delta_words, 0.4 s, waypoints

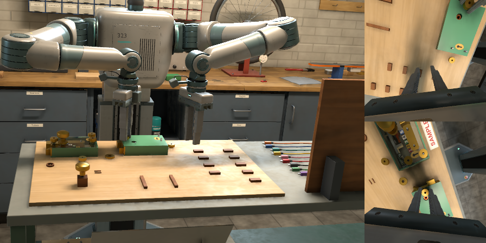R -154 535 1592, 0 100 0, 30 0 95, 22. L 72 522 1569, 0 100 0, -57 0 82, 36. Base. Camera 1481, 2 28 96, 100 -7 0

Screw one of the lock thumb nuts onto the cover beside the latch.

R down 1 cw 58 close 9 L right 0 B500500500
